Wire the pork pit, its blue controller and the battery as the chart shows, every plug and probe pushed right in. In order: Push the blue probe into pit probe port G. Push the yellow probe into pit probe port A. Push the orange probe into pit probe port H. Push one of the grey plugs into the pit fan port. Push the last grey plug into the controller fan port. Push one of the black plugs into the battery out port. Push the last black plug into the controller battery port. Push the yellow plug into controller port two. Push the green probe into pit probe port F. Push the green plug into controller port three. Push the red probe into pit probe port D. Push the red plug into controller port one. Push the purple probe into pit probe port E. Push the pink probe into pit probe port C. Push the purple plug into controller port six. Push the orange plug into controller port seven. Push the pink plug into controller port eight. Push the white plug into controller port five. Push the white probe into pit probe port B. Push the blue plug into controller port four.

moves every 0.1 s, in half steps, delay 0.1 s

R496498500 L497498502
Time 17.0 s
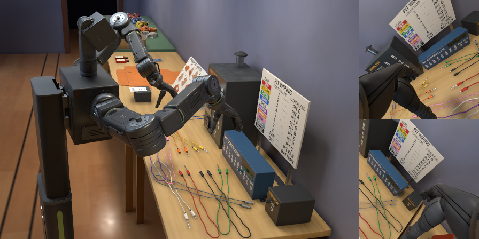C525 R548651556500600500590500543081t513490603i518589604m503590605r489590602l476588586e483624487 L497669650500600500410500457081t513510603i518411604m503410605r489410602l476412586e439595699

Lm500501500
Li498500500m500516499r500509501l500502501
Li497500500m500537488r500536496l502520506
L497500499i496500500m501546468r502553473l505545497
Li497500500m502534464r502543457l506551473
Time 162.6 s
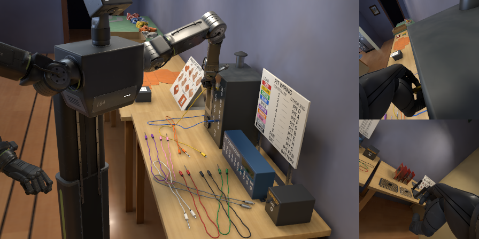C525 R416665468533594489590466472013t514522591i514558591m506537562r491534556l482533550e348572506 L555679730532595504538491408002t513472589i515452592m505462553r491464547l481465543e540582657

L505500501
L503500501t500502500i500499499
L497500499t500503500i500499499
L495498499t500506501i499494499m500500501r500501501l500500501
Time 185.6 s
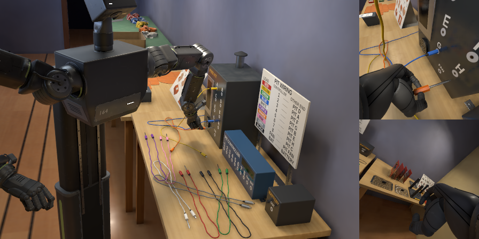C525 R422664451533594490590466473013t514522591i514558591m506537562r491534556l482533550e353572488 L543726705556580480521463410003t514474591i516455592m505462553r491464547l481465543e529616662

Lt502491496i502510494m500500499
L499500498
hold
hold
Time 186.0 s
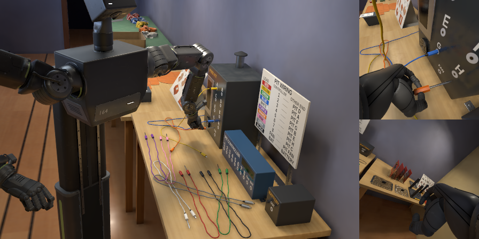C525 R422664451533594490590466473013t514522591i514558591m506537562r491534556l482533550e353572488 L543726705556580480521463410003t514474591i516455593m505462552r491464547l481465543e529616662

hold
hold
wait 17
L507500503499494503500
L513500506499488505500
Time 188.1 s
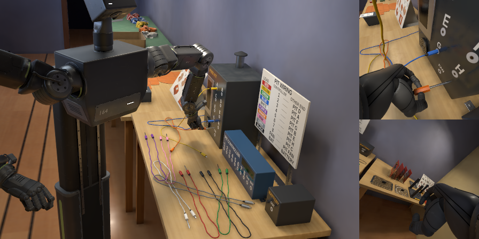C525 R422664451533594490590466473013t514522591i514558591m506537562r491534556l482533550e353572488 L543726705556580480522463410003t514474591i516455593m505462552r491464547l481465543e529616662

L519500507498484508500
L519500507498482508500
hold
hold
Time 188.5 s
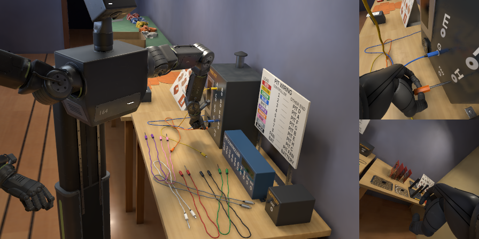C525 R422664451533594490590466473013t514522591i514558591m506537562r491534556l482533550e353572488 L546727707554583484532463413003t514474591i516455593m505462552r491464547l481465543e530616662

L501498502501498502500
L500498500
hold
hold
